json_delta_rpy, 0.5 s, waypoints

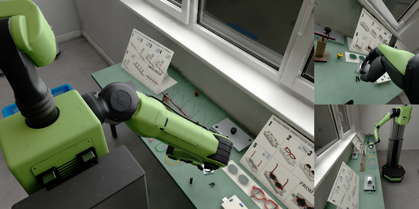R 26 -529 120, -14 -21 -97, -55 -80 25, 40, tips 15 19 124, 24 74 125, 6 74 125, -10 43 56. Base. Camera -399 11 1151, 60 -40 -69, -58 -82 -3

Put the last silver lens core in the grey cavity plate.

{"arm": {"position": {"x": -0.8, "y": 4.4, "z": 2.3}, "rotation": {"roll": -0.9, "pitch": 0.5, "yaw": -1.7}, "grip": 0.27, "thumb": {"thumb_x": 1.9, "thumb_y": 25.9, "thumb_z": -6.2}, "index": {"index_x": -1.2, "index_y": -13.5, "index_z": -3.0}, "middle": {"middle_x": -0.5, "middle_y": -12.5, "middle_z": -4.0}, "ring": {"ring_x": 0.0, "ring_y": -0.4, "ring_z": 0.2}}, "base": {"forward": -0.2, "left": 0.0, "turn_left": 0.0}}
